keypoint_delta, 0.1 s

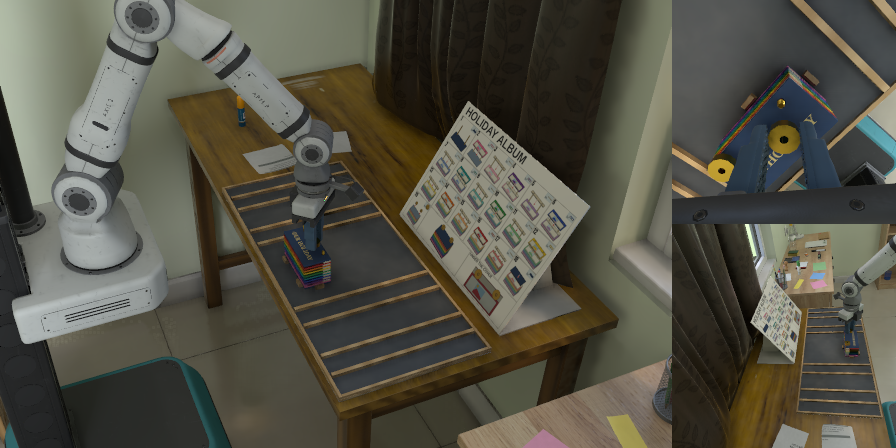R -36 1009 1283, 0 100 0, -35 0 -93, 23. Camera 1112, 0 60 80, 100 -1 0

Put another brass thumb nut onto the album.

R509501497492499479508499522
